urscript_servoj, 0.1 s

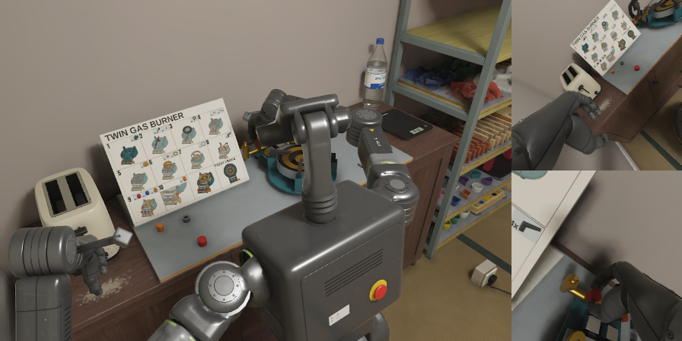R joints 101 36 -88 66 70 -62 35, 708 -253 85, 0 0 -100, 100 0 0, 23, tips 15 28 124, 23 65 125, 7 67 125, -10 40 63, -21 39 57. L joints 124 113 -55 130 118 -103 10, 217 408 258, 0 0 -100, -97 26 0, 34, tips 15 -23 124, 23 -71 126, 6 -71 126, -10 -40 66, -22 -39 60. Torso joints 185. Base. Camera -366 374 847, 71 -40 -59, -53 -85 -5
servoj([1.7551, 0.6349, -1.5353, 1.1548, 1.2181, -1.0742, 0.6048]) # right
rq_move(195) # right
set_thumb([0.015, 0.028, 0.124]) # right
set_index([0.023, 0.065, 0.125]) # right
set_middle([0.007, 0.067, 0.125]) # right
set_ring([-0.010, 0.040, 0.063]) # right
set_little([-0.021, 0.039, 0.057]) # right
servoj([2.1727, 1.9791, -0.9664, 2.2605, 2.0617, -1.7931, 0.1785]) # left
rq_move(166) # left
set_thumb([0.015, -0.023, 0.124]) # left
set_index([0.023, -0.071, 0.126]) # left
set_middle([0.006, -0.071, 0.126]) # left
set_ring([-0.010, -0.040, 0.066]) # left
set_little([-0.022, -0.039, 0.060]) # left
set_torso([0.185])
set_base([0.000, 0.000, 0.0000])

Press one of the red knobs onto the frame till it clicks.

servoj([1.7610, 0.6337, -1.5314, 1.1517, 1.2217, -1.0809, 0.6000]) # right
rq_move(234) # right
set_thumb([0.015, 0.033, 0.123]) # right
set_index([0.023, 0.062, 0.125]) # right
set_middle([0.007, 0.064, 0.124]) # right
set_ring([-0.010, 0.040, 0.061]) # right
set_little([-0.021, 0.040, 0.055]) # right
servoj([2.1729, 1.9801, -0.9671, 2.2609, 2.0617, -1.7926, 0.1777]) # left
set_thumb([0.015, -0.022, 0.124]) # left
set_little([-0.021, -0.039, 0.060]) # left
